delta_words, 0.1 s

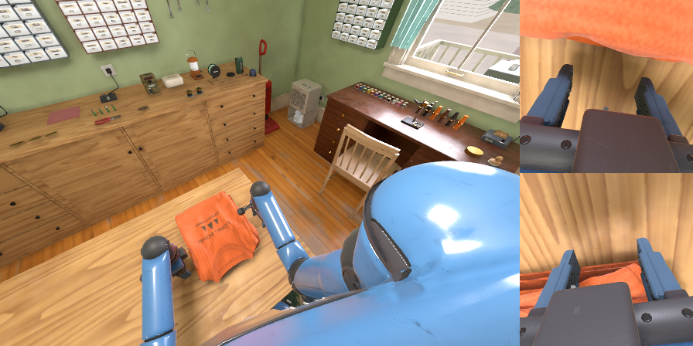R 0 806 428, 0 100 0, 59 0 -81, 65. L -308 807 222, 6 100 5, 59 0 -81, 71. Base. Head -29 49. Camera 866, 0 75 66, 100 0 0

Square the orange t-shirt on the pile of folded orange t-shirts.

R right 0 tipaway 0 L left 5 down 1 away 6 tipaway 0 open 8 B500500500
